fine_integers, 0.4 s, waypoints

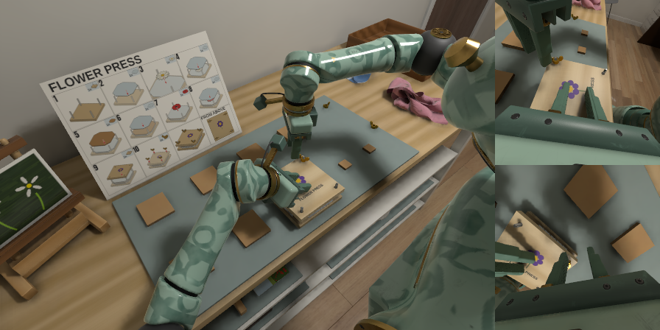R 539 -106 72, -1 0 -100, 83 -56 -1, 37. L 454 -41 64, -3 -80 -59, -100 5 -1, 30. Base. Camera 173 319 595, 55 -41 -73, -63 -78 -3
53930,-10556,7223,-27680,-14762,58,3666,45354,-4073,6415,16162,-16963,8217,2975,0,0,0

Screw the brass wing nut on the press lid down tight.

53431,-13705,7165,-27699,-14750,13,3634,45360,-4116,5783,16261,-17063,8120,2976,20,-4,2
